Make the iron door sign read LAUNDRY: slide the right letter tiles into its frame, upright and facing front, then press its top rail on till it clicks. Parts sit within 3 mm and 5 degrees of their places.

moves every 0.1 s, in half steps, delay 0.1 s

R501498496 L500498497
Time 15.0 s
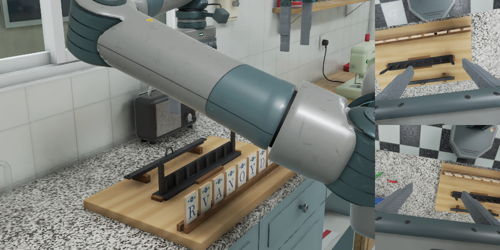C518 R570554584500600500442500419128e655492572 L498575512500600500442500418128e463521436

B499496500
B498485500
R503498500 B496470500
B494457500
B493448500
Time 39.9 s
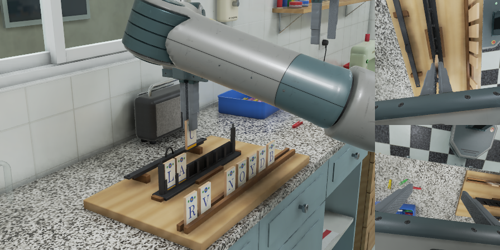C518 R598554614500600500442499419128e683492602 L496595531501600500581499442006e484524446

L500560497
L501558499
L501548499
L501538499
L500540497
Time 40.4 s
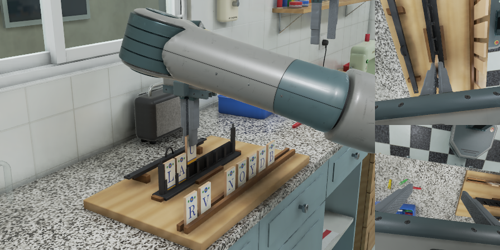C518 R598554614500600500442499419128e683492602 L496606531500600500581500442006e483529447

L501548496
L501546496
L501538496
L500524497
hold
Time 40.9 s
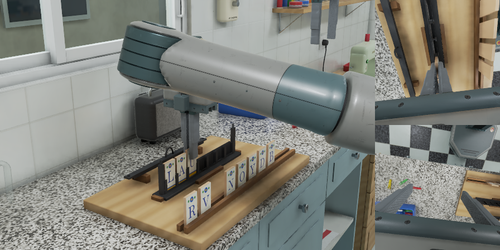C518 R598554614500600500442499419128e683492602 L496614531500600500581500442006e481534447

L501502499
hold
hold
L501500499500500500516
hold
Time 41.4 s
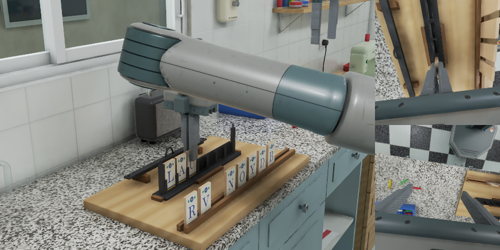C518 R598554614500600500442499419128e683492602 L496615531500600500581500442006e481535448

hold
hold
L501496496
L501480496
L501458496e507476498
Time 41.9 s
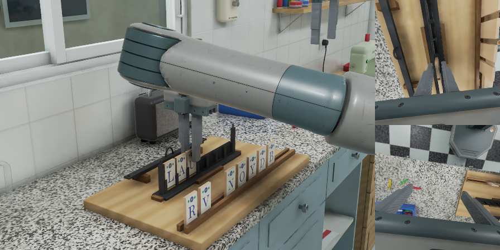C518 R598554614500600500442499419128e683492602 L496615531500600500581500442022e481535448

L507430490e511458491
L518414478
L538428453
L558454428
L573480409
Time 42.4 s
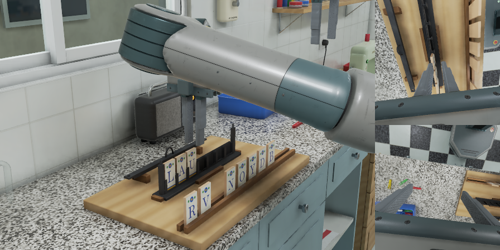C518 R598554614500600499442499419128e683493602 L500602527500600500581501442022e483527444

L580494402
L581504400e500488438
L575516406e499494445
L559530427
L540538450
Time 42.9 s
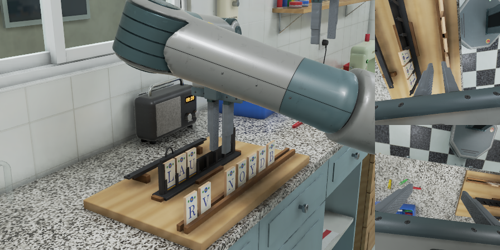C518 R598554614500600500442499419128e683493602 L515602509499600501581501442022e483524431

L523532472
hold
hold
hold
hold
